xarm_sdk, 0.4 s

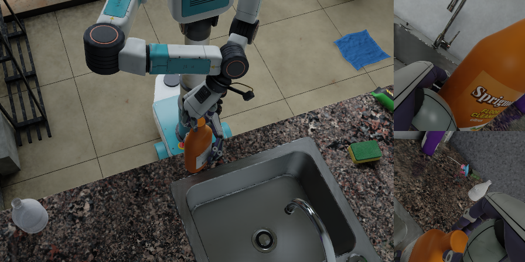R 472 -175 1196, 0 -1 -100, 25 -97 1, 30, tips 17 24 122, 23 67 123, 4 70 124, -12 61 120, -28 63 108. L 469 -171 1015, 44 -86 -26, -89 -46 0, 87, tips 15 4 122, 21 -98 121, 4 -99 123, -12 -100 120, -28 -98 100. Camera 1021 -416 2249, -44 19 -88, 35 94 2
right.set_servo_cartesian([471.8, -174.8, 1196.0, 179.7, -0.1, 14.4])
right.set_gripper_position(270)
right.move_thumb(16.6, 24.1, 121.9)
right.move_index(22.6, 67.0, 123.2)
right.move_middle(4.5, 70.3, 123.6)
right.move_ring(-12.3, 61.4, 119.7)
right.move_little(-27.7, 63.5, 107.9)
left.set_servo_cartesian([469.1, -171.1, 1014.8, -180.0, -74.9, -62.7])
left.set_gripper_position(796)
left.move_thumb(14.9, 3.6, 121.9)
left.move_index(21.2, -97.8, 120.5)
left.move_middle(4.0, -99.3, 123.2)
left.move_ring(-12.5, -99.8, 119.5)
left.move_little(-28.3, -97.9, 100.3)

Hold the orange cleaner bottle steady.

right.set_servo_cartesian([471.3, -174.6, 1198.8, 179.6, -0.1, 14.4])
right.set_gripper_position(131)
right.move_thumb(22.5, 67.6, 98.6)
right.move_index(19.9, 37.4, 112.3)
right.move_middle(5.2, 52.1, 115.9)
right.move_ring(-12.3, 61.5, 119.8)
left.set_servo_cartesian([471.8, -170.1, 1012.6, -180.1, -74.9, -61.2])
left.set_gripper_position(800)
left.move_thumb(15.0, 4.0, 121.9)
left.move_index(21.3, -97.9, 120.5)
left.move_middle(4.0, -99.7, 123.1)
left.move_ring(-12.6, -100.6, 119.4)
left.move_little(-28.4, -98.5, 100.4)
